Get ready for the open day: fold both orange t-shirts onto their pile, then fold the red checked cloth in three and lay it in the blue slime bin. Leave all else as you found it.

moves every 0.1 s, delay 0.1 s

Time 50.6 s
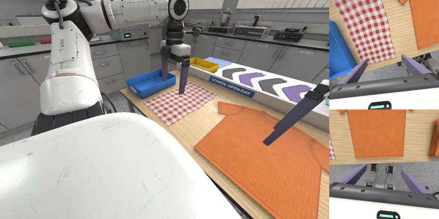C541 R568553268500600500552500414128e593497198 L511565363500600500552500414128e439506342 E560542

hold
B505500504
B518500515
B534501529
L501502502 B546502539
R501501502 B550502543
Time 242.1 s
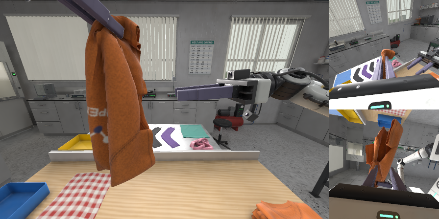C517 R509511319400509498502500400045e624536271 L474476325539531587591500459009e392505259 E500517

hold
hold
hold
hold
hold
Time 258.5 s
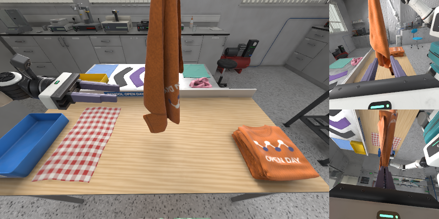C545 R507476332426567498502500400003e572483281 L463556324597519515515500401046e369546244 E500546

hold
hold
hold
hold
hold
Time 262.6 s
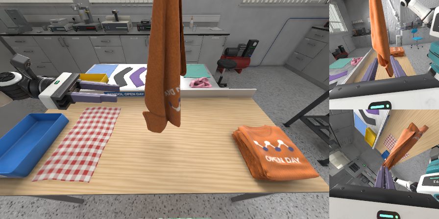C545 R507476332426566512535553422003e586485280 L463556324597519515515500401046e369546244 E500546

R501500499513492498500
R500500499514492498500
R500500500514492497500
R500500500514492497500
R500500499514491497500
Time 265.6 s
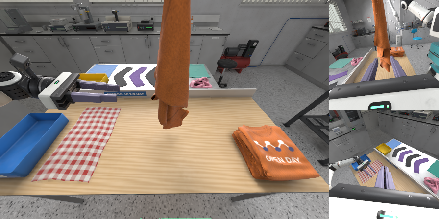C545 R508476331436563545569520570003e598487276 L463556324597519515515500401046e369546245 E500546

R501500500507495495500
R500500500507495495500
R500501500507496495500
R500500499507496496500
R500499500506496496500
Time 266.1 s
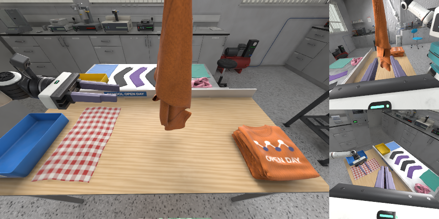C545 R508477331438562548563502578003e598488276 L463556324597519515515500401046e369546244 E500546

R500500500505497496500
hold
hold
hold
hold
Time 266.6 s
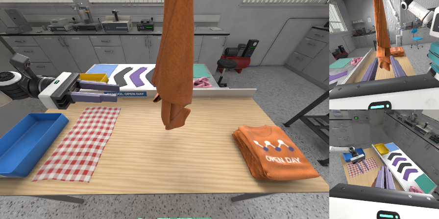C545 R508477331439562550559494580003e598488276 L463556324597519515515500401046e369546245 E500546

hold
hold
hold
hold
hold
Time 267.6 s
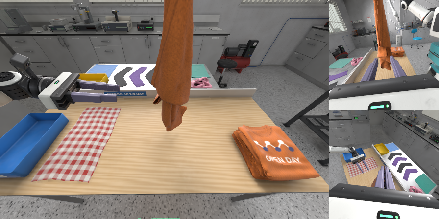C545 R508477331439562550559494580003e598488276 L463556324597519515515500401046e369546244 E500546

hold
hold
hold
hold
hold
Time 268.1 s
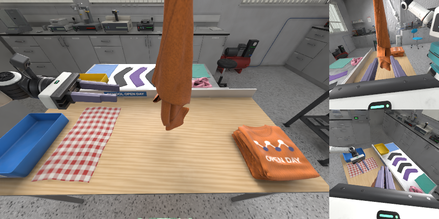C545 R508477331439562550559494580003e598488276 L463556324597519515515500401046e369546244 E500546

hold
hold
hold
L503499502500502500500
L507497505500505499500
L509496507500507499500
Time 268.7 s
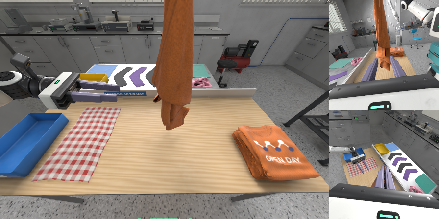C545 R508477331439562550559494580003e598488276 L464556324597519513514500401046e370546246 E500546

L510496507500508499500e513513526
L512495508500509499500e516515528
L513495509500510499500e520515531
L514494510500510499500e524516533
L515495510500510499500e527513534
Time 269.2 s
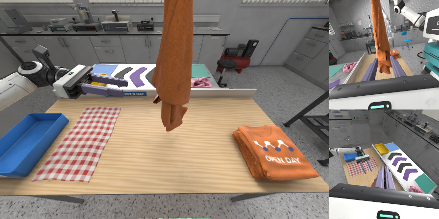C545 R508477331439562550559494580003e599488276 L469553329598517497497500400046e378553261 E500546

L515495510500511499500
L514494510500511499500
L514494509500510499500
L514494509500510499500e533500528
L513495508500509499500e533500526
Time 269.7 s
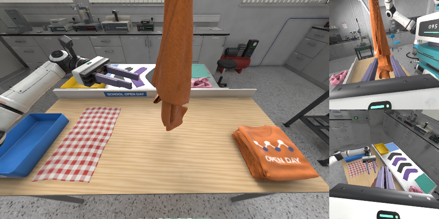C545 R508477331439562550559494580003e599488276 L477551334596515476476500403046e393556279 E500546

L512496508500508499500e529493522
L509496507500507500500e525490517
L507496505500506500500
L505498502
hold
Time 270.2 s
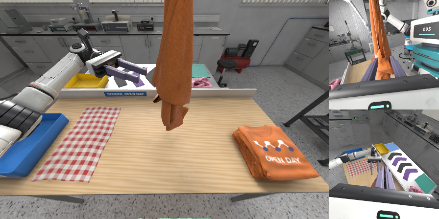C545 R508477331439562550559494580003e598488276 L483548338591514462461500408046e409553291 E500546

hold
hold
hold
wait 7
L501500500500500500492
L505501498
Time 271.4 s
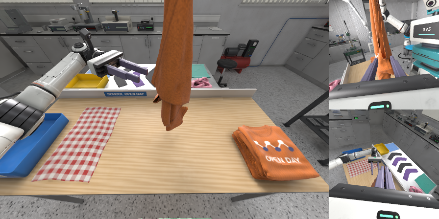C545 R508477331439562550559494580003e599488276 L483548338591514462461500408046e409553291 E500546

L510502495
L514502494500500500494
L516503493
L517503492
L517503492
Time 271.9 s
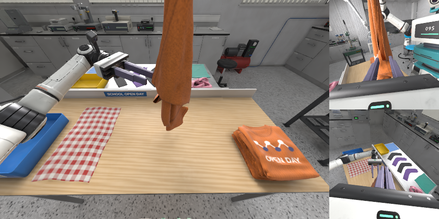C545 R508477331439562550559494580003e599488276 L490549335591514461461500408037e409555291 E500546

L515503493
L511502495
L506501497
hold
hold
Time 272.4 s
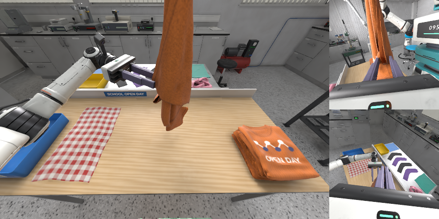C545 R508477331439562550559494580003e598488276 L496550332591514461461500408037e410558290 E500546

hold
L500500500500500500492
hold
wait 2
L500500500500500500492
hold
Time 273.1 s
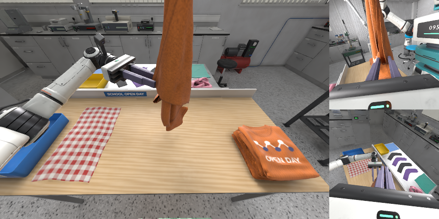C545 R508477331439562550559494580003e598488276 L496550333591514461461500408021e410558290 E500546

L500500500500500500492
hold
L500500500500500500495
hold
L500500500500500500497
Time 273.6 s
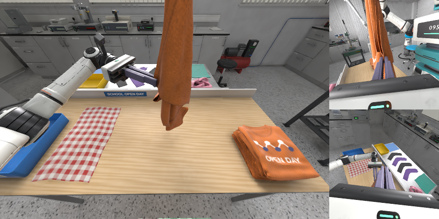C545 R508477331439562550559494580003e599488276 L496550333591514461461500408006e410558290 E500546

hold
hold
hold
L500500500500500500497
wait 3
R503500501499503502500 L496499501502499502500e493493498
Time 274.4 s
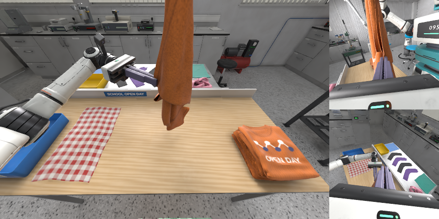C545 R508477331439562550559494580003e599488276 L496550333591514462461500408003e410558290 E500546

R507500502497507504500 L492498502504497504500
R509499503496509505500 L490496502505496505500
R509499503495510505500 L490496502505495505500
R509500504494511505500 L490495503506495506500
R509501505494512505500 L489495504506495506500
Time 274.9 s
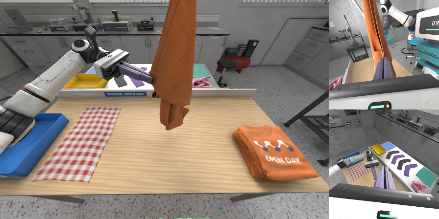C545 R512477333442561554571505570003e601488274 L492549334592524469468504406003e404555288 E500546

R509500506495512506500 L489494504506495506500
R510500507495513507500 L489494505506494507500
R510500508495513507500 L489492506506494507500
R510500509495513507500 L488492506506494507500
R510501510494513508500 L488491507507494507500
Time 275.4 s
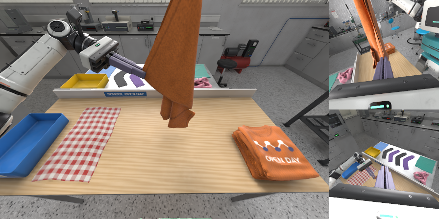C545 R517477337449560561584521550003e602487272 L486545336591539483477512403003e397549285 E500546

R511501510494513508500e502497494 L489490509507493507500
R511501510495514508500 L489490509507493507500
R511501511495514508500 L489489509507494508500
R511501512495514508500 L489488510507493508500
R511502512496514508500 L489488510508493508500
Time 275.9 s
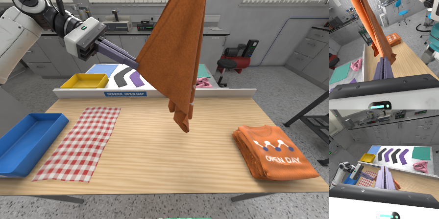C545 R523478343456560567589538524003e603486270 L479539341585553500486522403003e393541283 E500546

R510502512496514509500 L490487510508493508500
R510502513496513509500 L491486511507493508500e498482498
R511503514496513509500 L491486512507493508500e497481496
R511504514496513509500 L491486512508493508500e499483498
R511503514497513509500 L492485513508493508500
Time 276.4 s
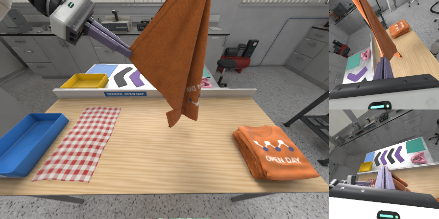C545 R529479350464559572584554497003e603486270 L474532347574564519495534406003e391531281 E500546

R511504514497513509500 L493484513508493508500
R511505514497513509500 L493485513508492508500
R510505514497513508500 L494485513507492508500
R509505514497513508500 L495485513507493508500
R509505514498512508500 L495485514508493508500
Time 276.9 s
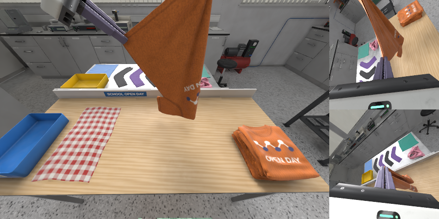C545 R535482358473559576570566474003e603486271 L470523354560571538501547412003e393523281 E500546

R509506514499511508500 L496485514508493507500
R509506514498511509500 L497484514507493507500
R509506514498511508500 L498485514507493507500
R508507514499511507500 L499486514507494507500
R508507513499510507500 L498486514507494508500
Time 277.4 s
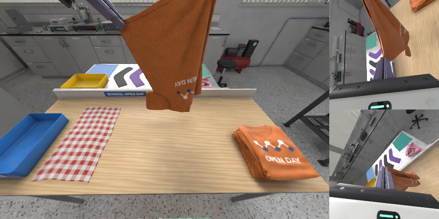C545 R539485366481558579552574458003e601487273 L468515362543572554505559419003e398515283 E500546

R508506513499510507500 L499486514507494507500
R508506512499509507500 L501486514507494507500
R507507512500509507500 L501487513507494507500
R507507512500509507500 L501488512506494506500
R506506511499508506500 L501489513506494506500
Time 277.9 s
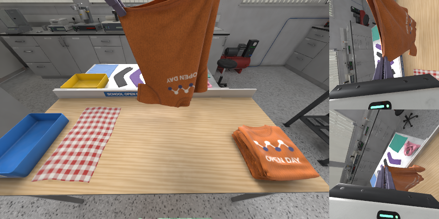C545 R544489373488557581533579449003e600488275 L468508370527569567504569427003e405508285 E500546

R506506510499508506500 L502489513506495506500
R506507510500507505500 L502490512506495505500e511490501
R506507510501506505500 L502490511506495505500e511489500
R505506509500506505500e498499501 L503491511505495505500
R505505508500506504500 L504491510504496504500
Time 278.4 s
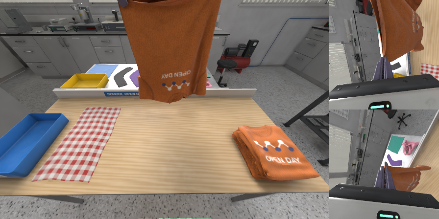C545 R547493379493557582517582445003e599489277 L469502376513564576503576435003e412502286 E500546

R504504508500506504500 L503492510504496504500
R504506508500506504500 L503493509505496504500
R504505507500505504500 L504493508505497504500
R504504506500504504500 L503494508504497504500
R503504505500504503500 L503495507503497503500
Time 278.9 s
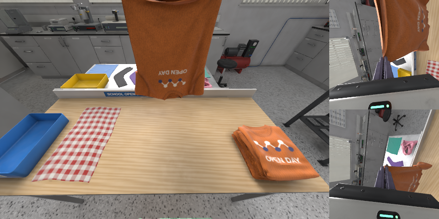C545 R549496383497557582505582443003e597490278 L471498382502559581502581441003e419499287 E500546

R502503503
L500499501501500501500
hold
hold
hold
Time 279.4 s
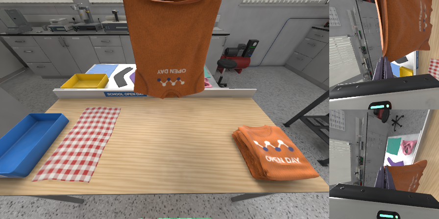C545 R550497384498557582502582443003e597490279 L471497383499557582501582443003e422498288 E500546

hold
hold
hold
hold
hold
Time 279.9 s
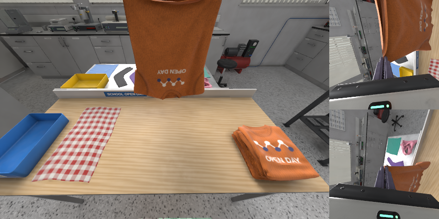C545 R550497384498557582502582443003e597490279 L471497383499557582501582443003e422498288 E500546

hold
hold
hold
hold
hold
hold
